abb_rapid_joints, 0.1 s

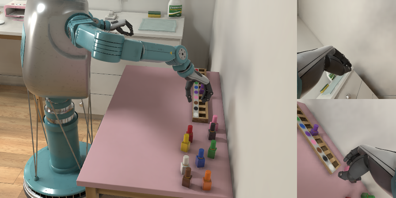R joints 15 102 -18 112 69 -42 45, 491 -483 870, -1 0 -100, 98 -18 -1, 38, tips 15 20 125, 22 73 125, 4 73 125. L joints 20 88 -53 138 -47 -60 118, 476 338 853, 71 1 -71, -71 -1 -71, 0, tips 14 -43 124, 21 -53 125, 4 -49 125. Torso joints 198. Base. Camera -112 -1529 1560, 31 81 -51, 94 -34 3
T_ROB_R: MoveAbsJ [15.4,102.2,-17.6,112.0,69.4,-41.6,44.8], vmax, fine, tool0;
T_ROB_R: g_MoveTo 37.8;
T_ROB_R: Set_thumb [15.0,20.3,124.5];
T_ROB_R: Set_index [21.6,73.2,125.3];
T_ROB_R: Set_middle [3.6,73.1,125.5];
T_ROB_L: MoveAbsJ [19.5,88.1,-53.3,137.6,-47.0,-59.5,118.0], vmax, fine, tool0;
T_ROB_L: g_MoveTo 0.0;
T_ROB_L: Set_thumb [14.1,-42.9,123.6];
T_ROB_L: Set_index [21.1,-52.7,125.0];
T_ROB_L: Set_middle [4.0,-49.4,124.9];
Set_torso [198.2];
Set_base [0.0,0.0,0.0];

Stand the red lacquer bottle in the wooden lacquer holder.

T_ROB_R: MoveAbsJ [20.2,108.9,-29.0,110.9,75.3,-32.1,41.3], vmax, fine, tool0;
T_ROB_R: g_MoveTo 38.1;
T_ROB_R: Set_index [21.6,73.3,125.2];
T_ROB_R: Set_middle [3.6,73.1,125.4];
T_ROB_L: MoveAbsJ [19.5,88.1,-53.3,137.5,-47.0,-59.5,118.0], vmax, fine, tool0;
T_ROB_L: Set_thumb [13.2,-45.1,122.7];
T_ROB_L: Set_index [20.6,-50.9,124.3];
T_ROB_L: Set_middle [4.2,-48.8,125.2];
Set_base [-0.1,-0.1,0.0];
